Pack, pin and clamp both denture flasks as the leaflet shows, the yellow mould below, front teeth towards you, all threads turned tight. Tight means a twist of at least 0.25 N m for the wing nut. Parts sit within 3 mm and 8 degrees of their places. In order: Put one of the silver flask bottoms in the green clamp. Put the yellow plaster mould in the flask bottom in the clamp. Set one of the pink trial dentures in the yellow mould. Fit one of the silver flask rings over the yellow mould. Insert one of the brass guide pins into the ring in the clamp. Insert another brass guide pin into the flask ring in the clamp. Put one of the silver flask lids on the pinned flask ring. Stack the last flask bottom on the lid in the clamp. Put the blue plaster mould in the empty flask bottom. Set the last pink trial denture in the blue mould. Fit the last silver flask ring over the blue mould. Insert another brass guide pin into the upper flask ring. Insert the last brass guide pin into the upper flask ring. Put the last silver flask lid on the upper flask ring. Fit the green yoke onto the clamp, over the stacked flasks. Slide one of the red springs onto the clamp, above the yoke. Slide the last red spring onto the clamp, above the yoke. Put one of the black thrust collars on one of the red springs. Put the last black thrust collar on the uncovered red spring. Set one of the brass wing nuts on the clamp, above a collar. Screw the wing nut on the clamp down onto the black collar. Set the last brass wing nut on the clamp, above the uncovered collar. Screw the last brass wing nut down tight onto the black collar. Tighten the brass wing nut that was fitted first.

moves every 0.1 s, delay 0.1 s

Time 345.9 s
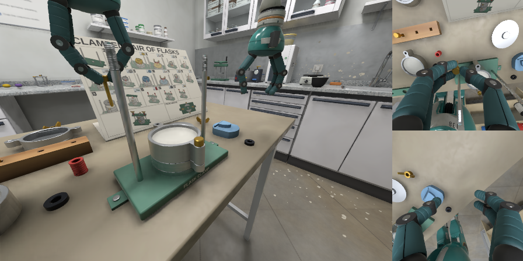C524 R544514346500600500600500502063t500460645i512539646m488540647e605449303 L462502306499600500586501552004t500511645i512491647m488489646e415446248 E468524

L536515505501507499500
L520518503
L507517501500501500500
L501510500
hold
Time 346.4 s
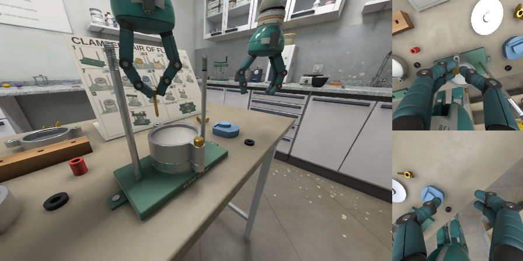C524 R544514346500600500600500502063t500460645i512539646m488540647e605449303 L479509309500600500590500543004t500511645i512491647m488489646e427450255 E468524

L500500500
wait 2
L499501500500500501500
L499503500500500502500
L499504500
L499504500
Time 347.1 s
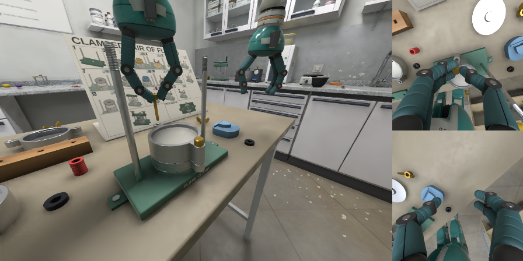C524 R544514346500600500600500502063t500460645i512539646m488540647e605449303 L479511308498600500590502543004t500511645i512491647m488489646e428450255 E468524

L499506500
L500508500
L501512500
L500516500
L500519500
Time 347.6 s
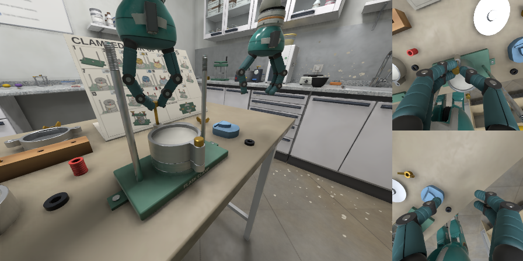C524 R544514346500600500600500502063t500460645i512539646m488540647e605449303 L479515308498600500590502543004t500511645i512491647m488489646e427453256 E468524

L500518500
L500512500
L500507500
hold
hold
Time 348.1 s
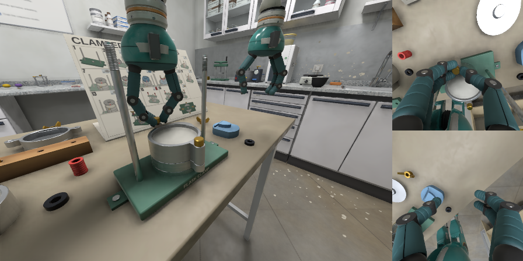C524 R544514346500600500600500502063t500460645i512539646m488540647e605449303 L479523308498600500590502543004t500511645i512491647m488489646e427457256 E468524

hold
Lt500498499i500502499m500503499
L500500500t500501500i500501500m500501500
Lt500501500i500498500m500498500
Lt500502500i500497500m500497500
Lt500503500i500495500m500496500
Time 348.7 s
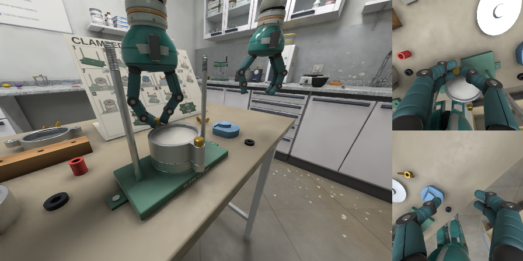C524 R544514346500600500600500502063t500460645i512539646m488540647e605449303 L479523308498600500590502543006t500513645i512491647m488488647e427457256 E468524

Lt500508500i500489500m500492500
hold
Li500493500m500495500
hold
hold
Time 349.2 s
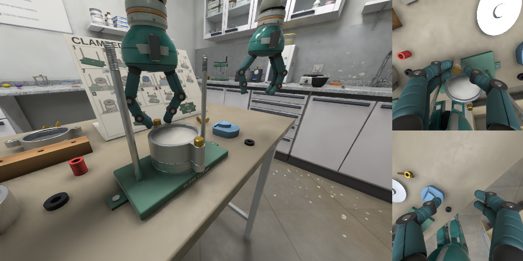C524 R544514346500600500600500502063t500460645i512539646m488540647e605449303 L479523308498600500590502543024t500521645i512480647m488480647e427457256 E468524

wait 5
L500497500
L500494500
L500493500
L500494500
L500496500
